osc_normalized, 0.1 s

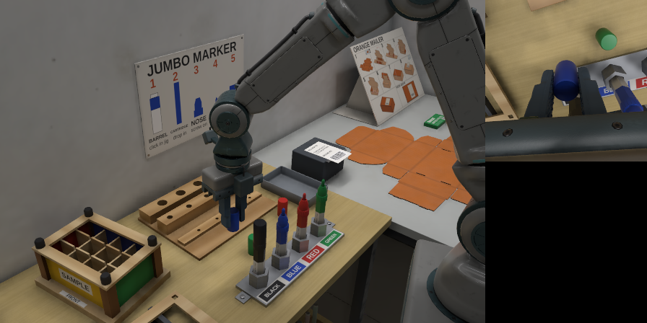R 513 26 122, 0 0 -100, -48 -88 0, 24. Camera 204 667 652, 36 -79 -49, -91 -41 0

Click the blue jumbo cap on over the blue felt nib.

[-0.093, -0.043, 0.091, 0.001, -0.003, 0.050, 1.00]
